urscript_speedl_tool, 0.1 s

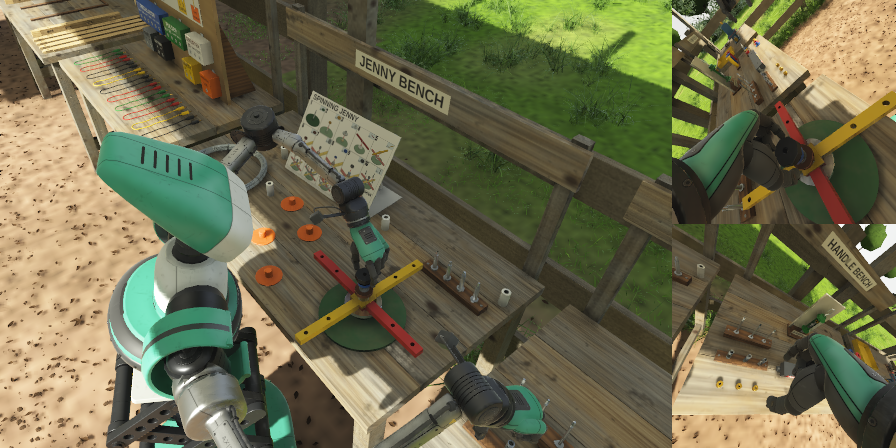R 279 797 377, 1 100 0, 95 0 31, 42, tips 15 7 125, 15 86 125, 6 43 74, -10 41 65, -21 39 59. L 75 919 825, 0 100 1, -54 0 84, 35, tips 15 -12 124, 15 -81 125, 7 -44 74, -10 -40 64, -22 -40 58. Base. Camera 1081, 0 67 74, 100 0 0

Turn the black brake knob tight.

speedl(in_tool([0.000, 0.000, 0.000, 0.00, 0.00, 0.00]), a=5) # right
rq_move(144) # right
set_thumb([0.000, 0.000, 0.000]) # right
set_index([0.000, 0.000, 0.000]) # right
set_middle([0.000, 0.000, 0.000]) # right
set_ring([0.000, 0.000, 0.000]) # right
set_little([0.000, 0.000, 0.000]) # right
speedl(in_tool([0.000, 0.001, -0.006, -0.08, 0.00, -1.58]), a=5) # left
rq_move(162) # left
set_thumb([0.000, 0.000, 0.000]) # left
set_index([0.000, 0.000, 0.000]) # left
set_middle([0.000, 0.000, 0.000]) # left
set_ring([0.000, 0.000, 0.000]) # left
set_little([0.000, 0.000, 0.000]) # left
set_base([0.000, 0.000, 0.00])
